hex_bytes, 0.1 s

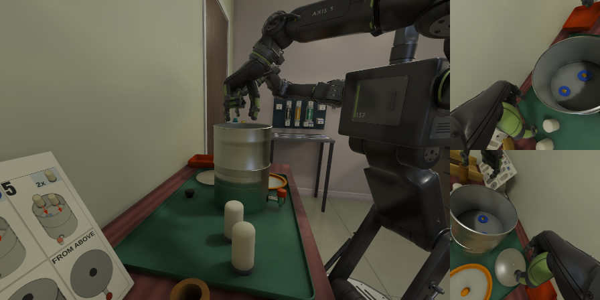R 82 42 865, 0 100 0, -89 0 -45, 27, tips 15 18 124, 15 76 125, 7 44 74, -10 40 66, -21 39 59. L 42 34 556, 1 98 -19, 90 -9 -42, 40, tips 16 -9 125, 15 -84 126, 6 -44 74, -9 -40 66, -21 -39 59. Base. Camera 359, 0 23 97, 100 -1 0

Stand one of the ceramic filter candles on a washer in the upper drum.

800800800800800800B8A80080080080080080080080080080080080080080080072B8598B080982C769E498047387DB8118C07DE8038007E28028007E27FD8007D8800800800
